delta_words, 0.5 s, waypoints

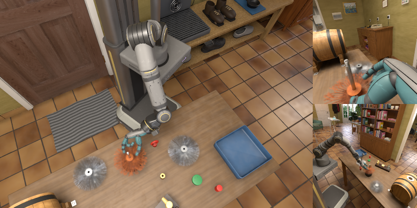R -108 838 232, -16 60 -78, -98 0 20, 27, tips 13 12 104, 13 67 105, 5 36 62. Base. Camera 956, 0 87 49, 100 0 0

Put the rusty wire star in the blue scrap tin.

R left 2 down 12 near 16 tipaway 0 close 3t500503500i500497500m500500499 B500500500
